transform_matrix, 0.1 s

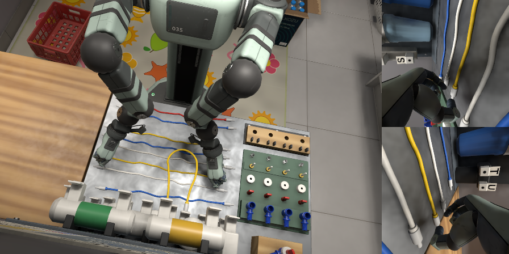R 507 -229 19, 2 -56 -83, 100 -1 3, 14, tips 14 19 91, 15 55 92, 6 36 62, -8 33 56. L 508 200 20, 3 57 -82, -100 1 -2, 14, tips 14 -20 91, 14 -56 91, 6 -37 62, -8 -33 55. Base. Camera 755 37 956, -41 3 -91, -16 98 10
right matrix: 0.021 1.000 0.020 0.507 0.829 -0.006 -0.560 -0.229 -0.559 0.029 -0.828 0.019; gripper: 0.014; thumb: 0.014 0.019 0.091; index: 0.015 0.055 0.092; middle: 0.006 0.036 0.062; ring: -0.008 0.033 0.056
left matrix: 0.002 -1.000 0.027 0.508 -0.820 0.014 0.572 0.200 -0.572 -0.024 -0.820 0.020; gripper: 0.014; thumb: 0.014 -0.020 0.091; index: 0.014 -0.056 0.091; middle: 0.006 -0.037 0.062; ring: -0.008 -0.033 0.055
base: 0.000 0.000 0.000

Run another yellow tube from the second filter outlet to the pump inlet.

right matrix: 0.018 1.000 0.018 0.507 0.822 -0.005 -0.570 -0.230 -0.570 0.025 -0.821 0.008; gripper: 0.011; thumb: 0.014 0.022 0.091; middle: 0.005 0.037 0.061
left matrix: 0.002 -1.000 0.025 0.509 -0.818 0.013 0.576 0.200 -0.576 -0.022 -0.817 0.009; gripper: 0.012; thumb: 0.014 -0.023 0.091; middle: 0.005 -0.036 0.062; ring: -0.008 -0.034 0.055
